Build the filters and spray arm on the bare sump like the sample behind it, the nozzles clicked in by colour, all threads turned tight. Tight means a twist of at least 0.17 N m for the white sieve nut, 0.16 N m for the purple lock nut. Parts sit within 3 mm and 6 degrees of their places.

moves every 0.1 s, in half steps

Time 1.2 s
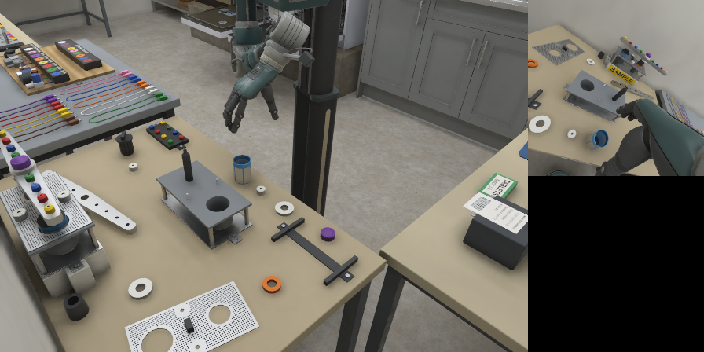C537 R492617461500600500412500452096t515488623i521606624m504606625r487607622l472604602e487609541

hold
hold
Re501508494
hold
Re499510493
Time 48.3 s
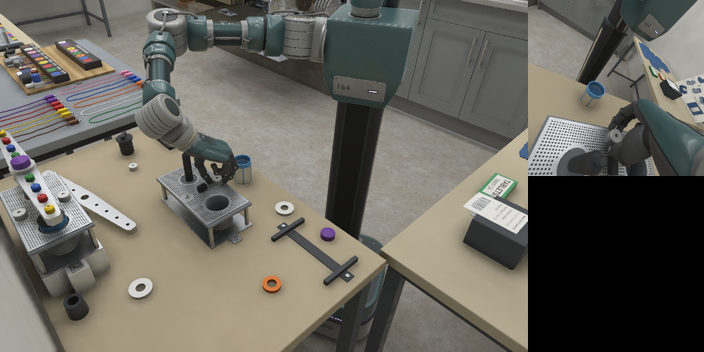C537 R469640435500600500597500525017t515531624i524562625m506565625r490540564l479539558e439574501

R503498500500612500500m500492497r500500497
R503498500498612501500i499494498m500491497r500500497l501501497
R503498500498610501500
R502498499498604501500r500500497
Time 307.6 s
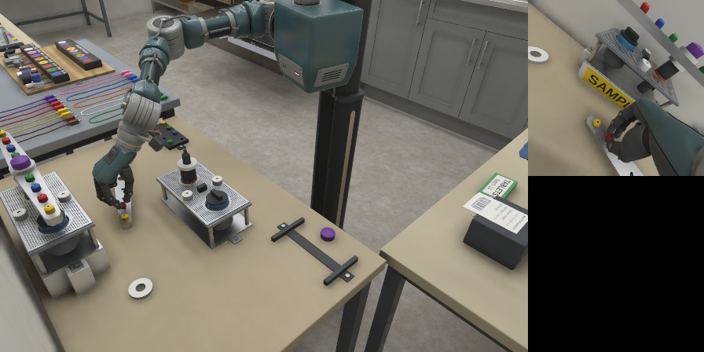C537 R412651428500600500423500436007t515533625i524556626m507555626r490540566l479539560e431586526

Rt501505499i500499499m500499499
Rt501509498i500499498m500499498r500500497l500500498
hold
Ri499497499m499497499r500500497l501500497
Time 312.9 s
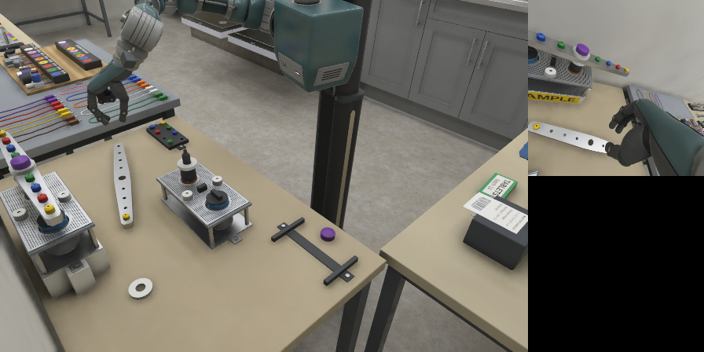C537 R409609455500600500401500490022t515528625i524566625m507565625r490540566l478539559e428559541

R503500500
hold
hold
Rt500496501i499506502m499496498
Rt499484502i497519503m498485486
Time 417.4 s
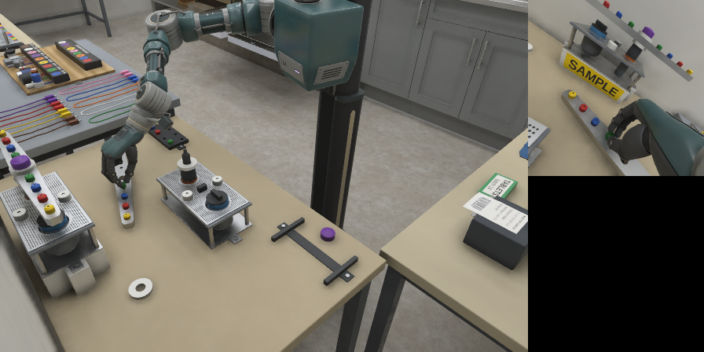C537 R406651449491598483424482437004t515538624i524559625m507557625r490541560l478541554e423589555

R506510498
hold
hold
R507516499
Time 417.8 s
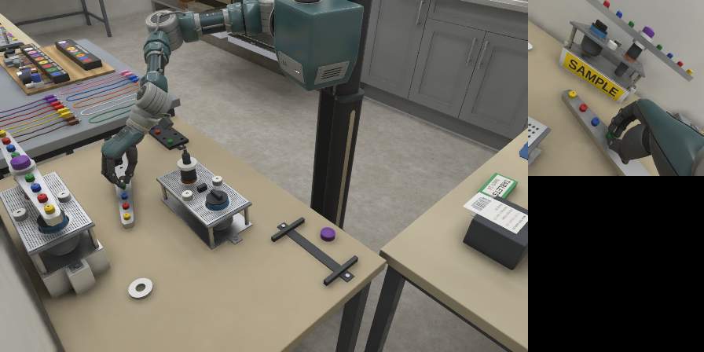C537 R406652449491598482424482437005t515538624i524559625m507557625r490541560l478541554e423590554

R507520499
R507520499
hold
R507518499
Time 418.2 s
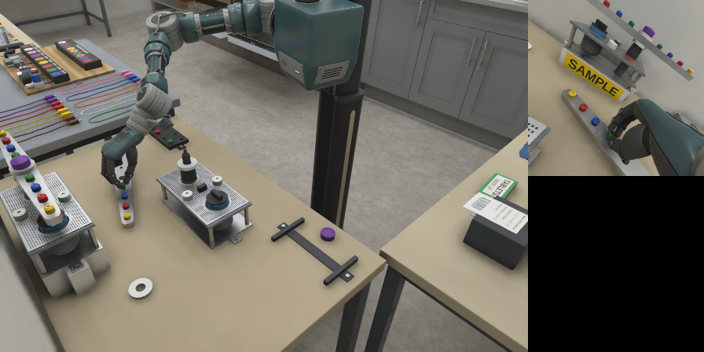C537 R406652449491598482424481438005t515539624i524560625m507557625r490541560l478541554e424590554

hold
hold
R511518501
R512520503
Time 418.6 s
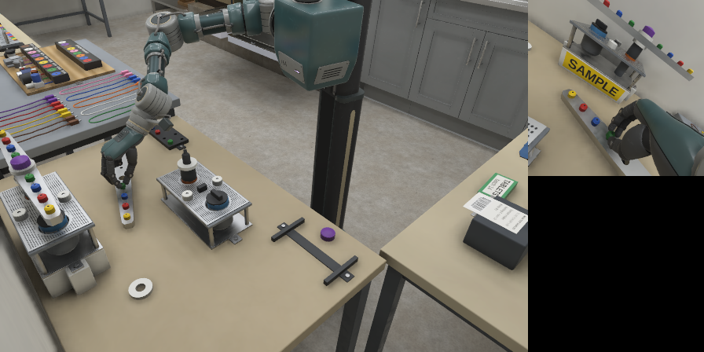C537 R406652449491598482424481438005t515539624i524560625m507557625r490541560l478541554e424591554

hold
hold
R511516504498498507500
R514514504494500515500
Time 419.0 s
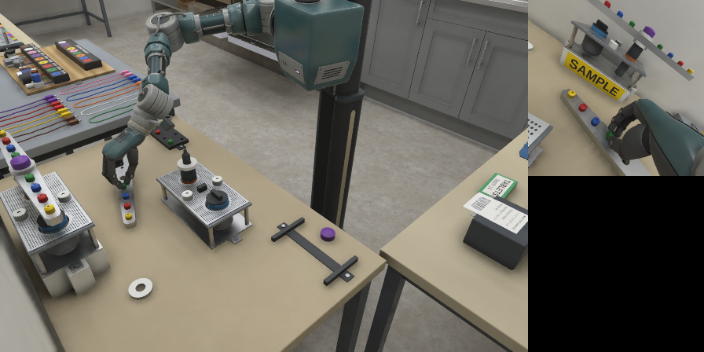C537 R407653449489597481425479437005t515539624i524561625m507557625r490541560l478541554e424591555

R515512506491500517500
R515510503491500517500e503520508
R514508504491500517500
R512508503491500517500
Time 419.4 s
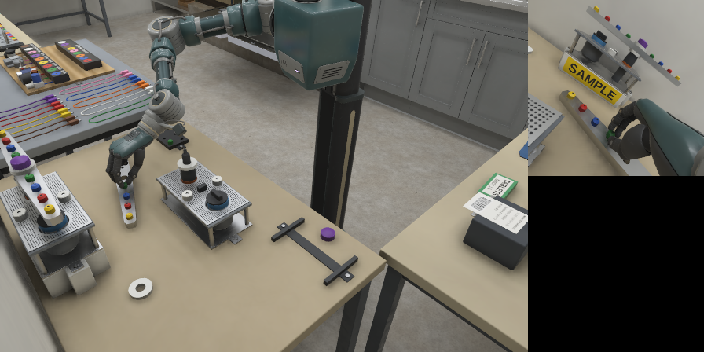C537 R408652450476593474428465440005t515539624i524561625m507557625r490541560l478541554e424595557

R510508503
R507506502498500504500
Rt502502499r500501499
hold
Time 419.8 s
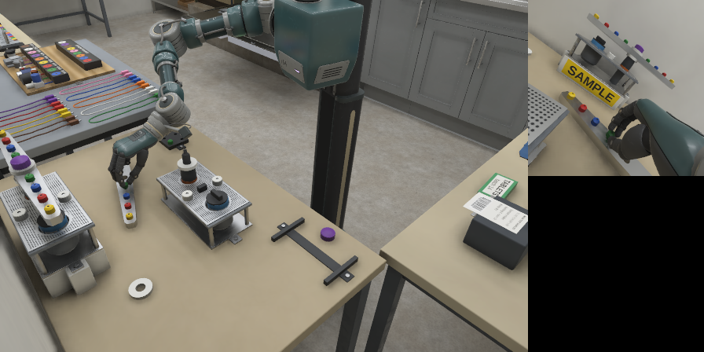C537 R408652450471591471430459441005t515539624i524561625m507557625r490541559l478541554e425597558

Rm499496498
R504506499
R504504499
R504502499m500498500
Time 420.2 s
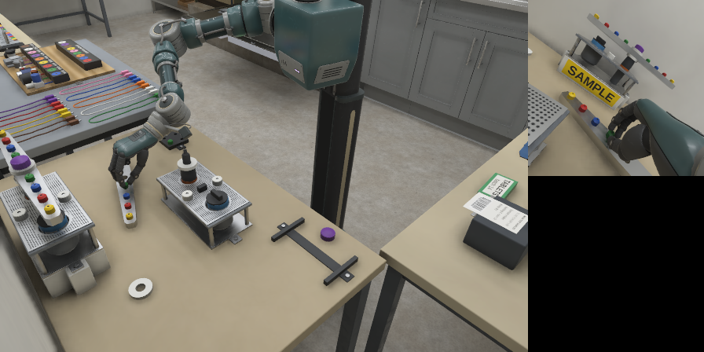C537 R408652450471591471430459441004t516539623i524561625m506555624r490542559l478541554e425597558

R504500499m500499500
R504498499t500503500i499495499
R504498499i499494499
hold
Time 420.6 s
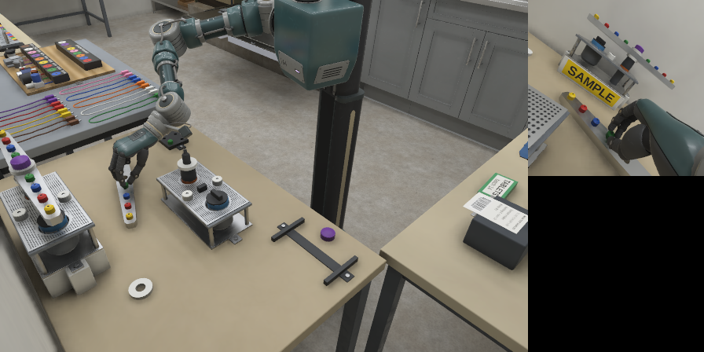C537 R409652450471591471430459441004t516538624i524560625m506555624r490542559l478541554e424597558

Rt500502500i499496499m501500500
Rt500502499r500500501
Rt500503499
R502500499t500502499i499497499
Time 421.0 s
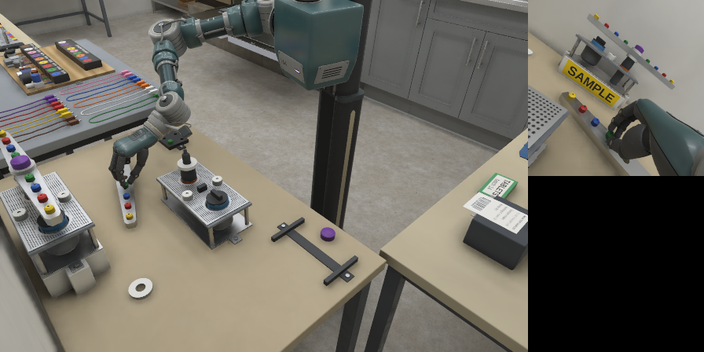C537 R409652450471591471430459441004t515538624i524560626m506555624r490542559l478541554e424597558

R502498499t500501500i500499500r500500499
R502496499t500499500i500501500r500500499
R503496500t500498500i500501500m500501500
R503496500t500498500i500502500m500503500
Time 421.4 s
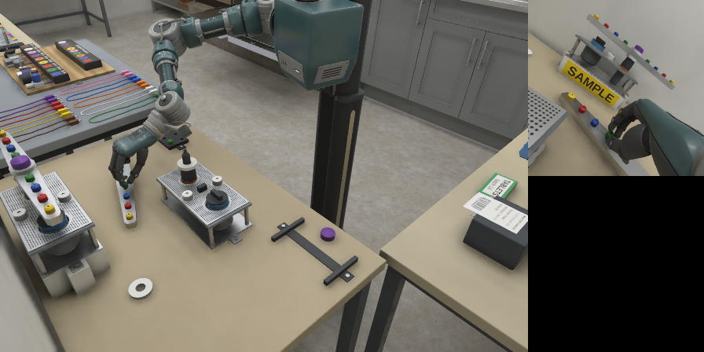C537 R409651450471591471430460441006t515537624i524561626m507555624r490542559l478541554e424597558

Rt500497500i500502500m500504500
R502496499t500493500i500506499m500507500r500500501l500500501
R502492499t500493500i500504500m500507501r500498503l500500502
R502488499502500499500i500501500r500499505
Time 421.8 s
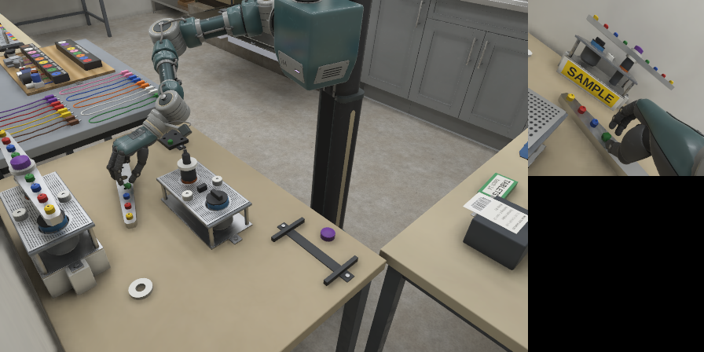C537 R408651450471591471430460441018t515531624i524566625m507562624r490541560l478541555e424596558

R499490496509500493500r500499505
R498494494516500485500l500500502
R497494492521500481500e496458473
R495494494522500480500r500500501
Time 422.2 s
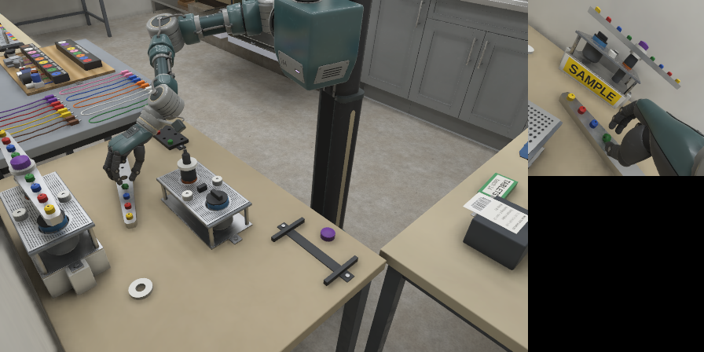C537 R408650449480596480427472438020t515529624i524565626m507564625r490540565l478541557e424591555

R495494491521500478500l501498503
R497496492521502478500
R497494492519502479500
R497494492519500482500
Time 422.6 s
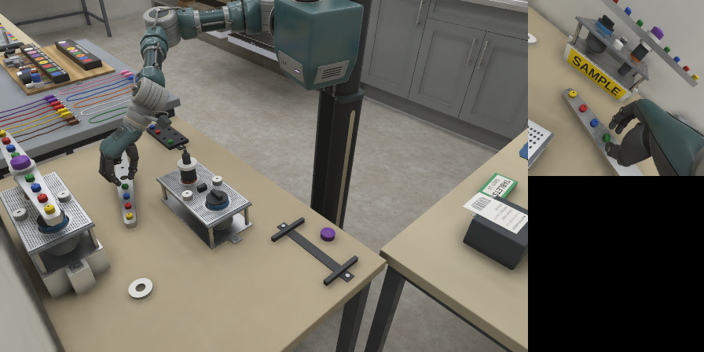C537 R407649448495600495424493435021t515529624i524565626m507564625r491540566l479539560e424585549

R499502496513500487500
R502510499
R503512500
R502508499
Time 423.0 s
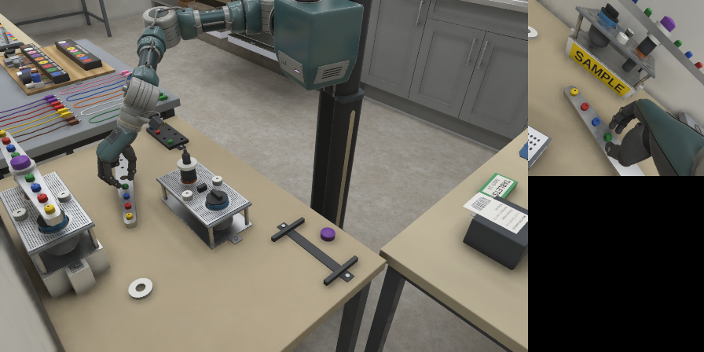C537 R407650448501600501424501435021t515529624i524565626m507564625r491540566l479539560e424585546

hold
hold
R503500500
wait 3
Rt500499500i500502500
Rt499490502i498512502m499493494
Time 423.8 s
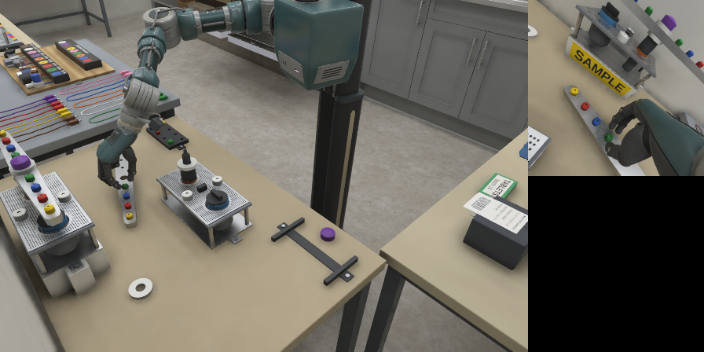C537 R407651448500600501424501435021t515529624i524565626m507564625r491540566l479539560e424585546

Rt499476502i497527502m499481477
Rt500465500i494534499m499480461
Rt501468497i495529496m501488463
Ri494516496m501496475
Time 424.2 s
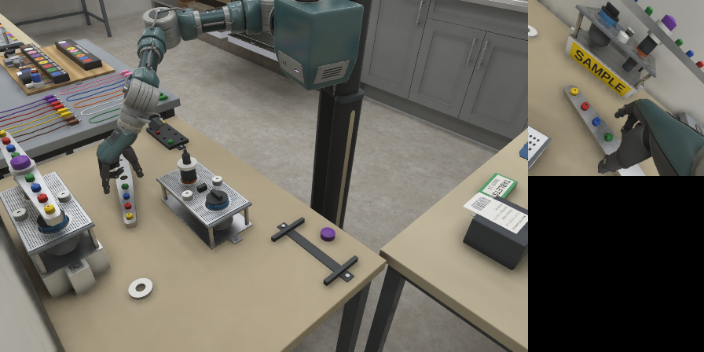C537 R407651448500600501424501435060t515496625i519599626m506543588r491540566l479539560e424585546

Rm500499489
Rm500499494
Rm500501496
R504494499501496502500t500505501i500495501
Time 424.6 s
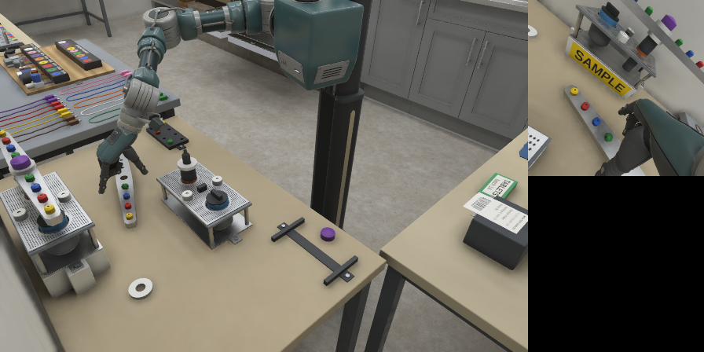C537 R407651448500600501424501435071t515488623i515606624m506543576r491540566l479539560e424585546

R504486499504492505500t500511502i500489502
R503482498510486510500t500515501i500489501e502478486
R505488496514478514500t500513500i500488500e499476483
R506492495518472519500t500510500i500488500
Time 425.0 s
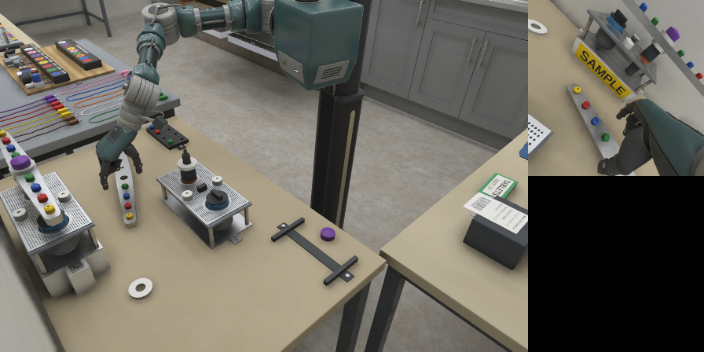C537 R407648448494600506431500428051t516502625i515593625m506544575r491540566l479539560e425581544

R508494497517470522500t499510500i499487500
R508494497516470523500t499513500i499487500
R508496497515470522500t500512500i500488500
R510496497515470522500t500510500i500488500
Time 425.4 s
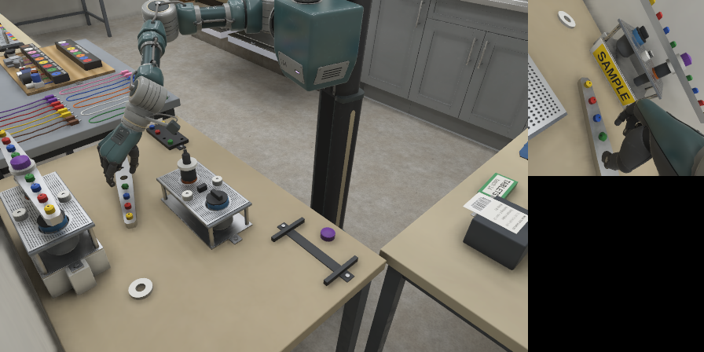C537 R407647448476596515448500415029t515516625i515577625m506544575r491540566l479539560e425578542

R510498497513470523500t500509500i500495500
R510502497510474523500t500508500i500495500
R508510497507480518500t500503500i500496500
R506510498503488510500i500498500e502496493
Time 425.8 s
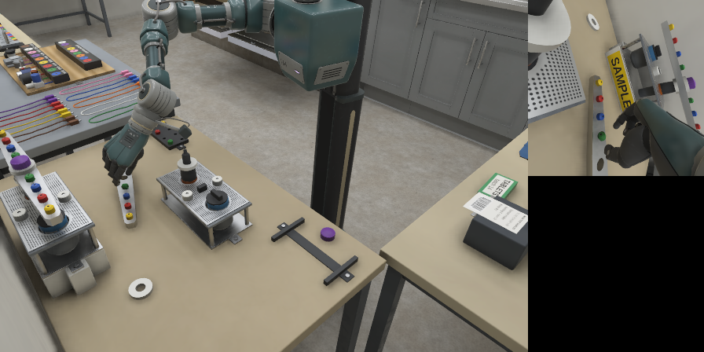C537 R408648447459590516464500407017t515525625i515570626m506543575r491540566l479539560e426577541

Rt501508498i501491498m500500499l500500499e502494496
Rt500502500i500499500m500500499l500501500
Rt501507498i501493498m500500499l500500499
Rt499497501i499503501m500500501l500500501
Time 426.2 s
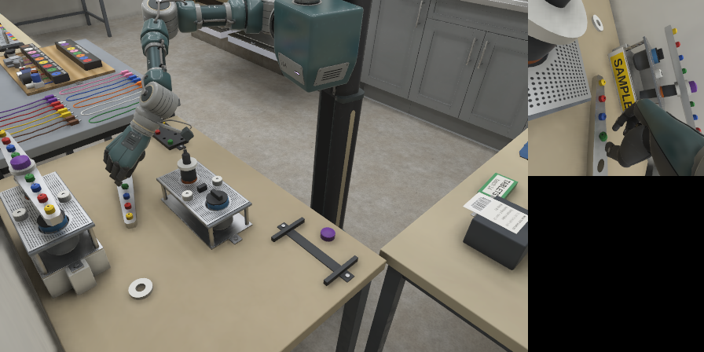C537 R408648447457589515466500406009t515530624i516564624m506543574r491540566l479539559e426576540

R502500499t500498500m500500501
R502502499
R500516500
R500530500
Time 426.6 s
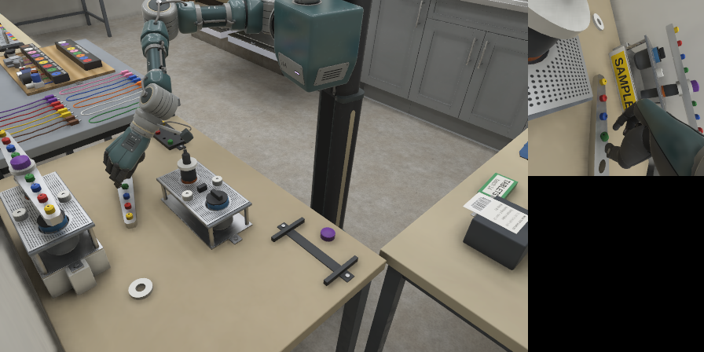C537 R408650447457589516466500406014t515527624i515567626m506543574r491540566l479539560e426577540

R500532500l500500499
R502524499
R503512500
hold
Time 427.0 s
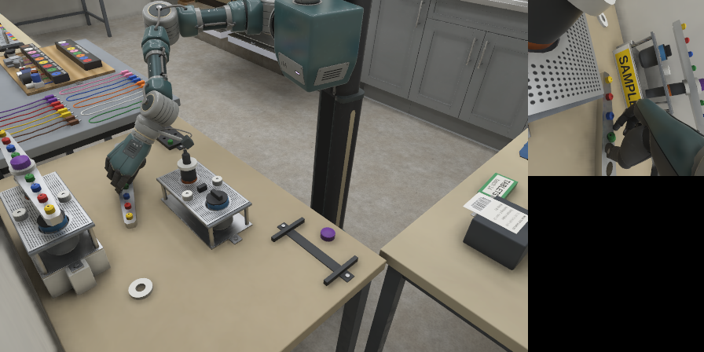C537 R408654447457589515466499406013t515527624i515567625m506543574r491540566l479539559e426580539

hold
Rt500499501
hold
hold
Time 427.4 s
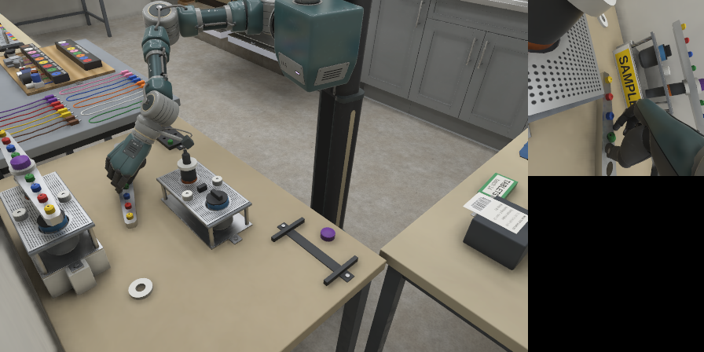C537 R408654447457589515466500406013t514527624i515567625m506543574r491540566l479539559e426580539

Ri501500500
hold
hold
R503506500t501499500i500501500
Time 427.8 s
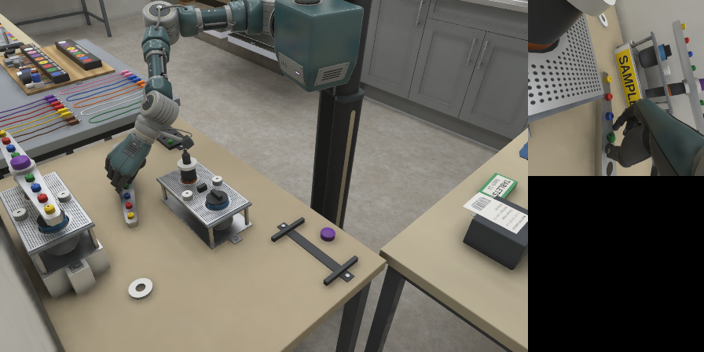C537 R408654447457589515466500406013t514526625i515567625m506543574r491540566l479539559e426580539

hold
Rt501504500i500498500
R504508502t501506500i500497501
hold
Rt501506500i501495500
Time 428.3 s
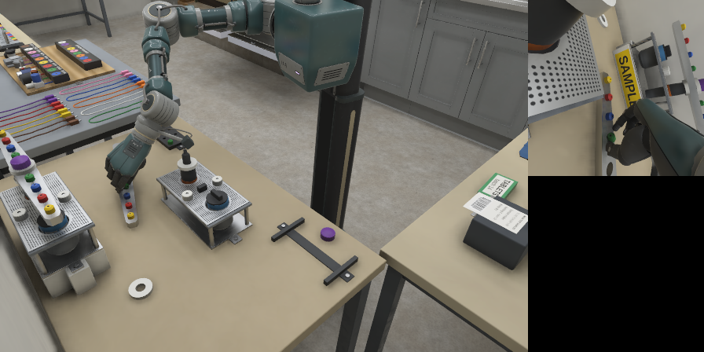C537 R408654447457589515466499406009t514530625i515565626m506543574r491540566l479539559e426580539

Rt501503500i501493500
R502510503t501500500i501492500
hold
Ri501490499
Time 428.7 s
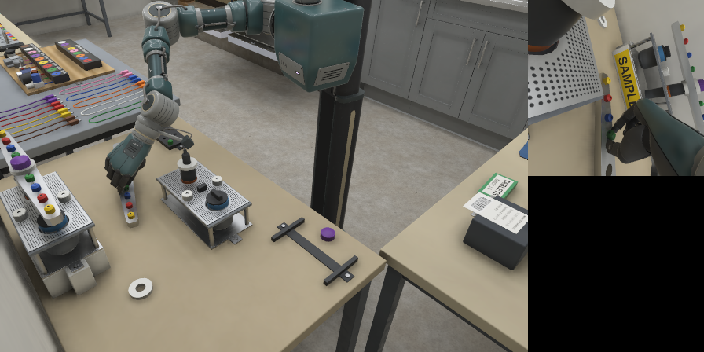C537 R408654446457589514466499406006t515532625i515562627m506543574r491540566l479539559e426580539

Ri502489499
R505510506504500499500t500504499i501491498
Rt500509498i502487496m500500498r500500499l500500499
R505510503t500512497i502486495m500500497r500500497l501500497
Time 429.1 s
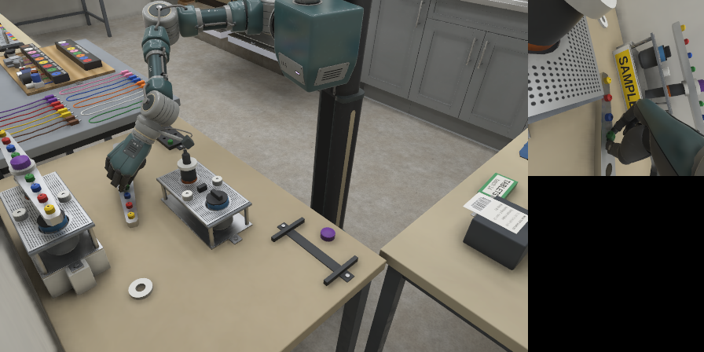C537 R408654447456589515466499406004t515532625i515559627m506543574r491540565l479539559e426580539

R507508499t501511497
R509506498m500500497r500500497
R509506498m500500497r499500497l501501497
Rm500500497
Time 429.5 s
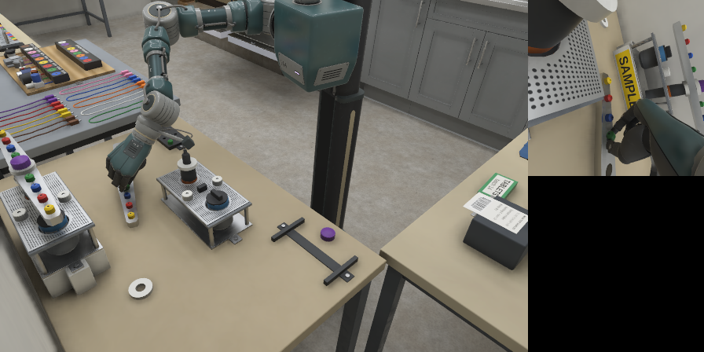C537 R408654446456589516466500406003t515532625i516558627m506544570r490540562l479539556e426580539

Ri502488496m500500497r500500497
Rm500500497r500501497l500500498
hold
Rt502511497m500500497r500501498l500500498
hold
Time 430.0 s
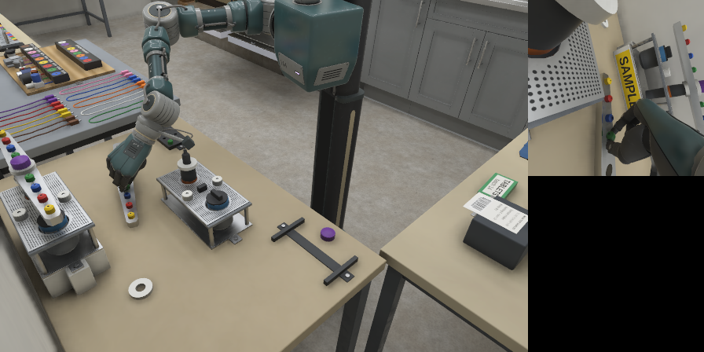C537 R408654446456589516466500406004t515532625i516557626m506544566r490541558l479540552e426580539

R506502501
R506494501m500501498r499501499l500501499
R508484504
R517482518500508500500t502510498i502490497
